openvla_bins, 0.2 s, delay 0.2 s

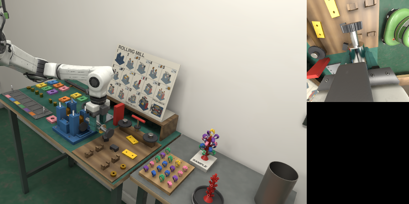R -247 105 1069, -12 88 46, -60 30 -74, 42. Base. Camera 741, 12 -88 -46

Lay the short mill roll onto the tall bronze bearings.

104 100 138 128 128 128 88 128 128 128
